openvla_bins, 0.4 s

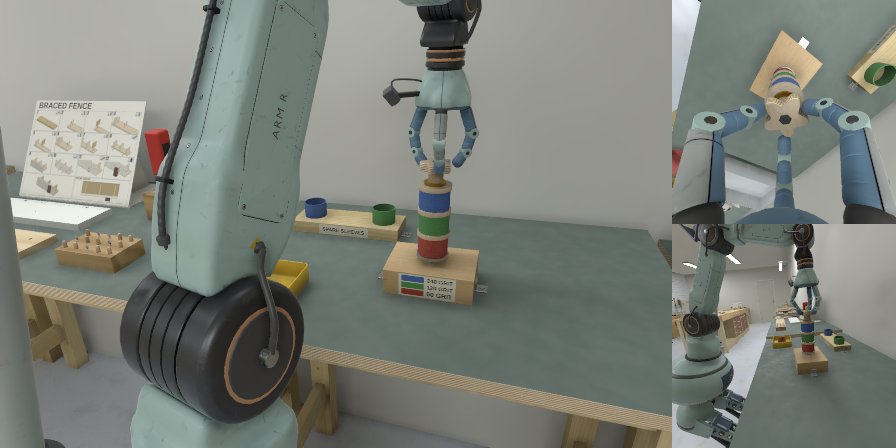R 178 -108 781, 5 91 40, 27 -40 88, 48, tips 0 -31 146, 31 14 148, -26 16 147. Base. Camera 458, -5 -92 -40

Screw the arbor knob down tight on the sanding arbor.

127 119 124 128 128 128 140 128 125 129 129 130 128 125 130 128 128 128 128
